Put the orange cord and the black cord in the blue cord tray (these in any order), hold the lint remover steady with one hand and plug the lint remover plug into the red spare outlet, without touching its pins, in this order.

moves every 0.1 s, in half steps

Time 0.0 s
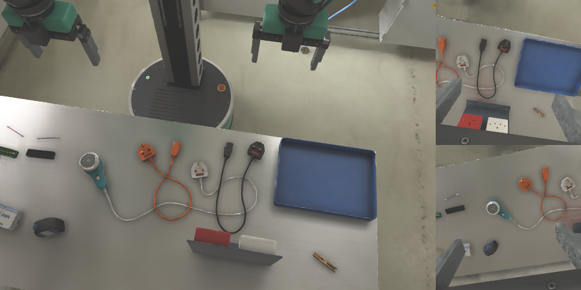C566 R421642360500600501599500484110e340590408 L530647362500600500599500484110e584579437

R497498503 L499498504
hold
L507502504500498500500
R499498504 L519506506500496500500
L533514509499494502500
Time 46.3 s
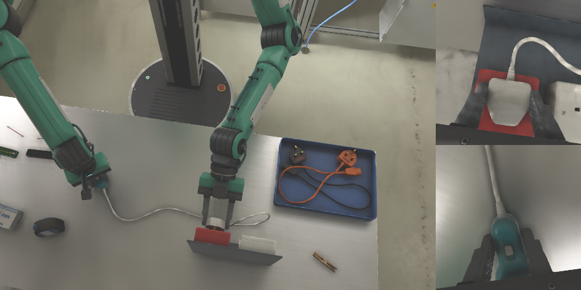C566 R405755332500600500411500454034e361659404 L494725292486555418599500483048e541698423

L494496492
L493496483
L493496477
L492496474
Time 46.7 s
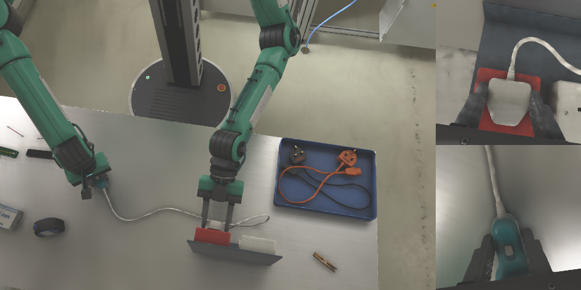C566 R405755332500600500411500453034e361659404 L494725290486555418599499483048e539697421

L493496472
L492496468
R498500499 L493496472
L493496477
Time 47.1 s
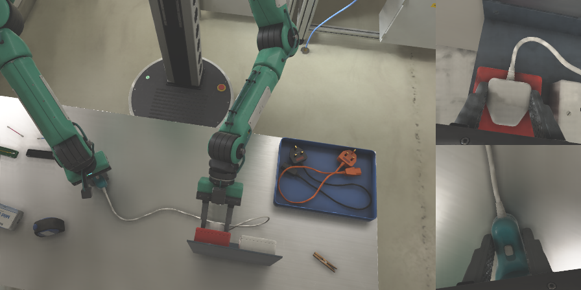C566 R406754333500600500411500453034e361659404 L493725289487556418599499484048e538697419

L496496486
L497496495
L497496501e508494501
L498496506
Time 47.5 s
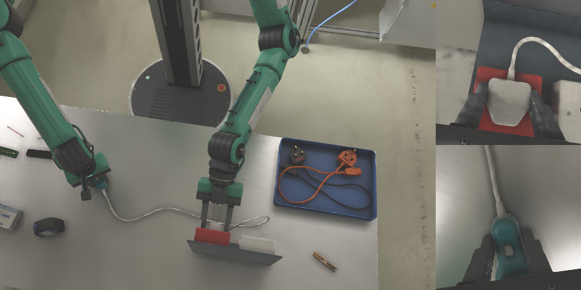C566 R405755332500600500411500454034e361659404 L493725289487556418599499484048e539697420

R498496506
L496496505
hold
L498496506
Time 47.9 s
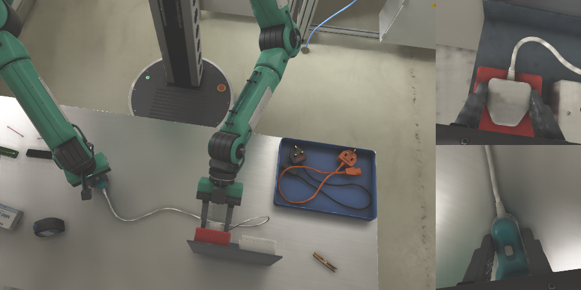C566 R405755332500600500412500453034e361658404 L493725289487555418599499484048e539697420

hold
hold
R497496503500500500527 L498496506499502502526
hold
R499496504 L498496506
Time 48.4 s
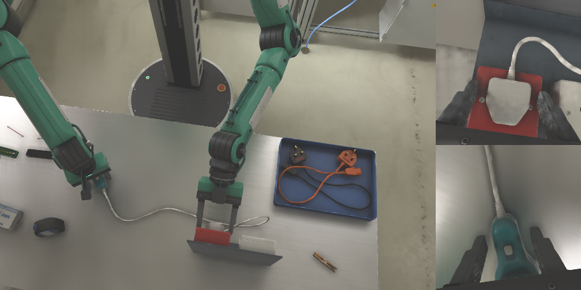C566 R405755332500600500412500453061e360658404 L494725289486555418599500483074e540696420

hold
R499496502
R499490502 L499494508
R499478504 L502486520
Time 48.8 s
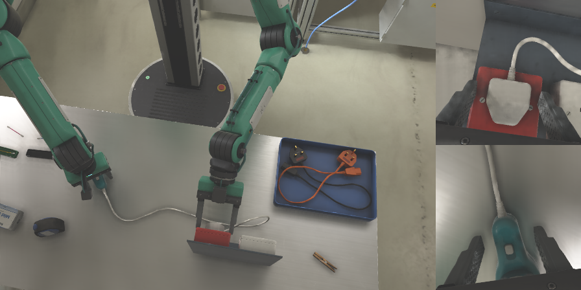C566 R406754332500600500412500453061e361658404 L493725289486555418599500483074e540696421

R497458503 L505474535
R497440503 L506464551
R501424504 L511456563
R499414504 L510452571
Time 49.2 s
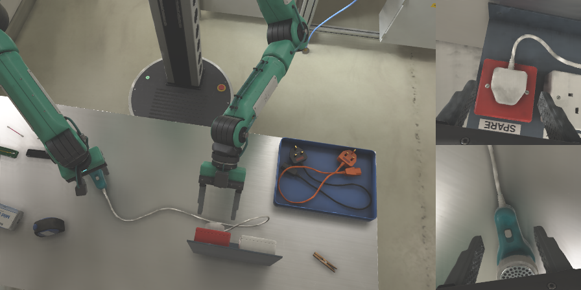C566 R405743332499600500412500453061e355651402 L495719299486555418599500483074e547697427

R499418502 L509454566
R497430503 L508460558
R499452504 L506472540
R497468501 L502482524
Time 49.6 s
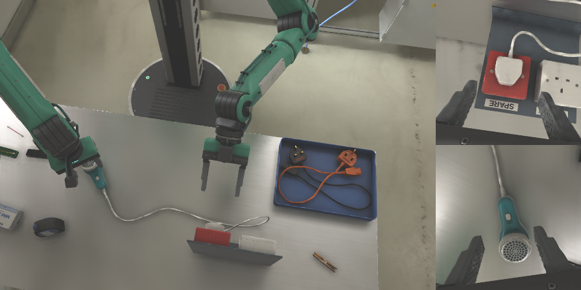C566 R405729332500600500411499453061e350643402 L497711311486555418599500483074e554697434

L498492512
R499494502
hold
hold
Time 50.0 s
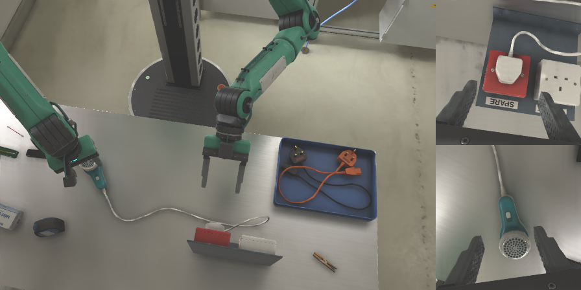C566 R405727332500600500412500453061e350642402 L497710312486555418599500483074e555697435

hold
hold
hold
hold
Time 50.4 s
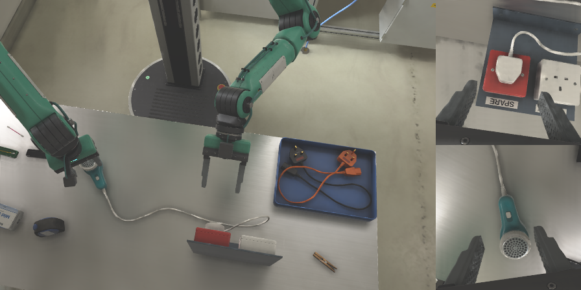C566 R405727332500600500412500453061e350642402 L497710312486555418599500483074e555697435

hold
hold
hold
hold
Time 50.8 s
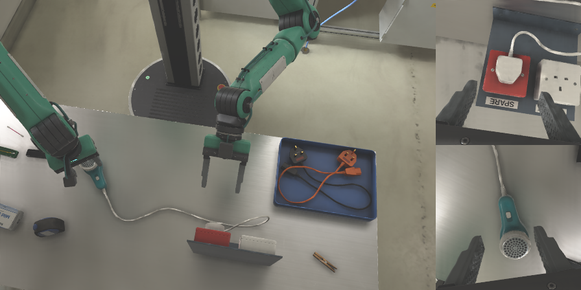C566 R405727332500600500412500453061e350642402 L497710312486555418599500483074e555697435

done
